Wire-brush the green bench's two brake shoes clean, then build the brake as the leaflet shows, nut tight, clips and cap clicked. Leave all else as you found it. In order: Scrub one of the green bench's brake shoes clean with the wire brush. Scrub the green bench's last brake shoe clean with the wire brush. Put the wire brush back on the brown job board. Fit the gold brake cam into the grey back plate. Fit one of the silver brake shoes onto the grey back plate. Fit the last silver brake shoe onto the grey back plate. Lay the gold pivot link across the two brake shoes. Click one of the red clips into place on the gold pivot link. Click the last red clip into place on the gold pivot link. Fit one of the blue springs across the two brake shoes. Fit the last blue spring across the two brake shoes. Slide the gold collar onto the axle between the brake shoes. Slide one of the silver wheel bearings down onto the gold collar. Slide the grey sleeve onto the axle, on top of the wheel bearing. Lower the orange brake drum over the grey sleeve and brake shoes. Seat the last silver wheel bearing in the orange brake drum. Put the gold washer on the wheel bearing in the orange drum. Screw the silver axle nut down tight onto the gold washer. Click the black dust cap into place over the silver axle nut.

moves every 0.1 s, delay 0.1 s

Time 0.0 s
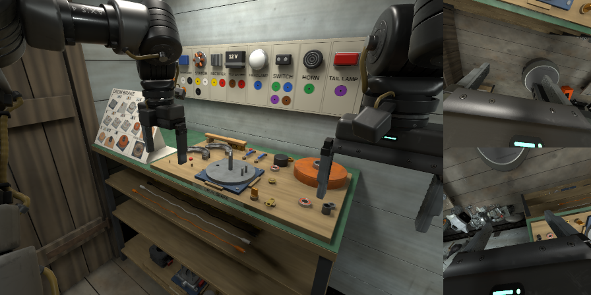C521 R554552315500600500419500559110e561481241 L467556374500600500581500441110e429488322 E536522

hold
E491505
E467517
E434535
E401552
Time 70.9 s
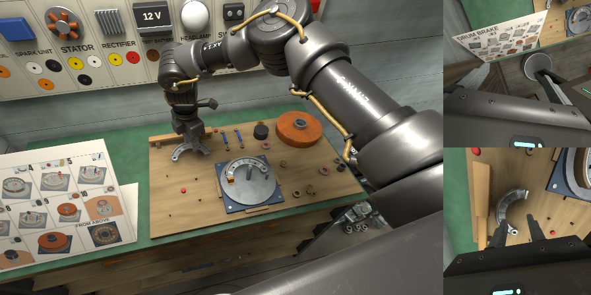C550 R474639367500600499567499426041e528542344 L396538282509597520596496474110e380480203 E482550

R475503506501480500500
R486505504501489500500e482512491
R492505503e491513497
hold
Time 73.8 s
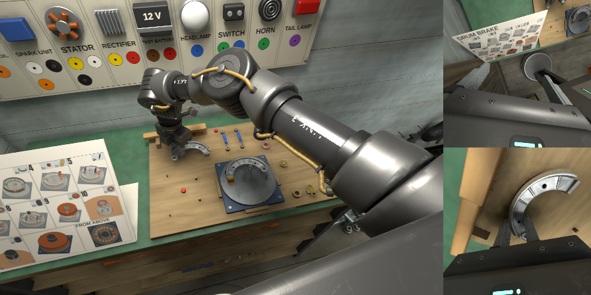C550 R463654370500600500584500445026e509559335 L396538282509597520596496474110e380480203 E482550

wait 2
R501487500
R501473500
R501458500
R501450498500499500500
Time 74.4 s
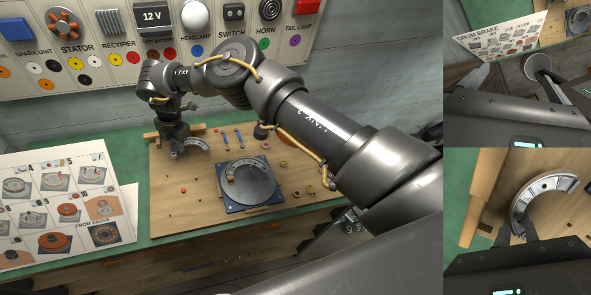C550 R464646370500600500583500445026e511555336 L396538282509597520596496474110e380480203 E482550

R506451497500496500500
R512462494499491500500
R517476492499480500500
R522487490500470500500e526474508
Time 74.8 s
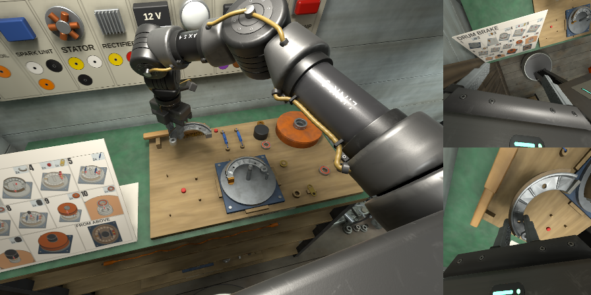C550 R467628368500600500589500454026e518540339 L396538282509597520596496474110e380480203 E482550

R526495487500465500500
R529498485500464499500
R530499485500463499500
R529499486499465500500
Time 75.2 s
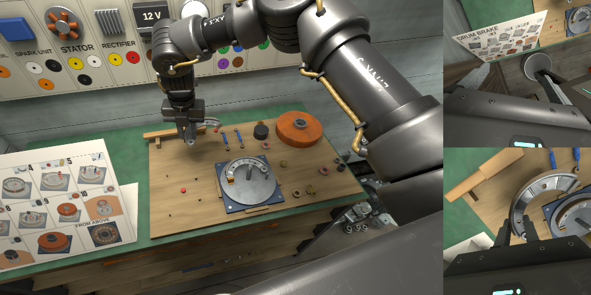C550 R478626363500600500600500504026e530530342 L396537282509597520596496474110e380480203 E482550

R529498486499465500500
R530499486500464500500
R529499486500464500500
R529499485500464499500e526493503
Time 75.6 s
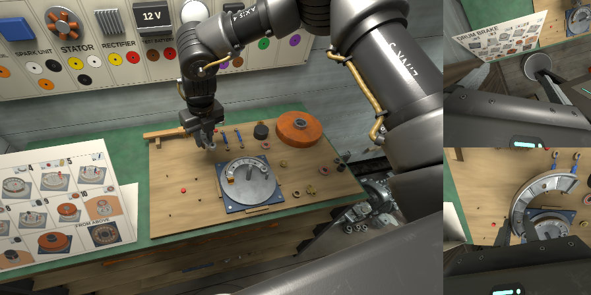C550 R491626357500600500584500554026e541524344 L396537282509597520596496474110e380480203 E482550

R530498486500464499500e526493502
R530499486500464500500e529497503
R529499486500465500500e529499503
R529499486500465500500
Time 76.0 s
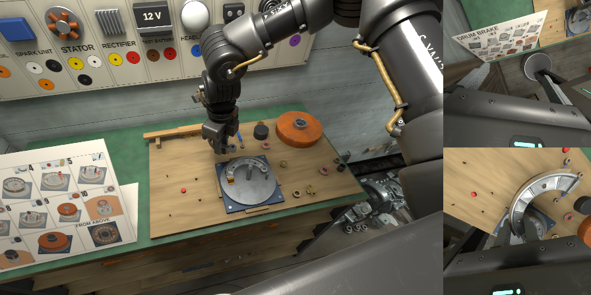C550 R503626350500600500544500590026e553522345 L396538282509597520596496474110e380480203 E482550

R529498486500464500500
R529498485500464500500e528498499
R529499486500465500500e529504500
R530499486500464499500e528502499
